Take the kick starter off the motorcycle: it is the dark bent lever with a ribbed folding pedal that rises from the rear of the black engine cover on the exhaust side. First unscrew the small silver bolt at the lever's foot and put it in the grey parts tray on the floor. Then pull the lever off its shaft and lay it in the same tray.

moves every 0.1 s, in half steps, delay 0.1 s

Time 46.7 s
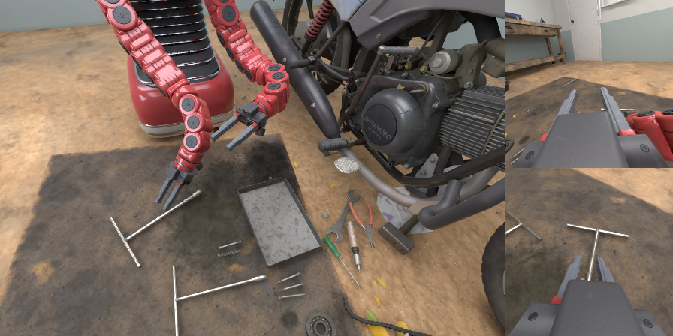C549 R433683361451567444425500566030e441615435 L484618369436509423423500564045e511617468

R499546502e500548500 L500544500e499548497
R499544502e498546499 L500542500e501546498
R500540500e499548502 L500540500e503546499
R500530500e499548506 L499530502e503542499
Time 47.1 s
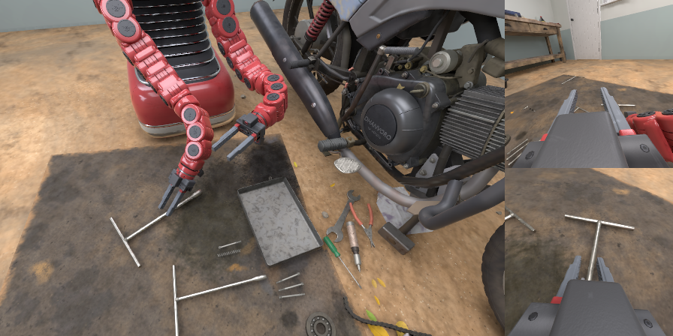C549 R433692361451567444425500566030e441624435 L484627369436509423423500564045e511626468

R500514500e499530506 Le501526498
Re499510502
L500498500
hold
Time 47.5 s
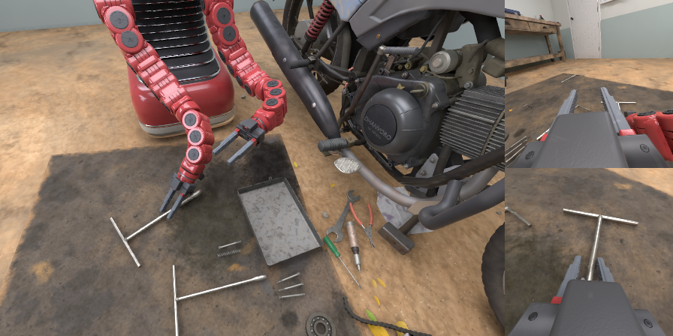C549 R433695361451567444425500566030e441629436 L484629369436509423423500564045e511629468

hold
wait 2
R499502502
R497506505
R495508504500502500500
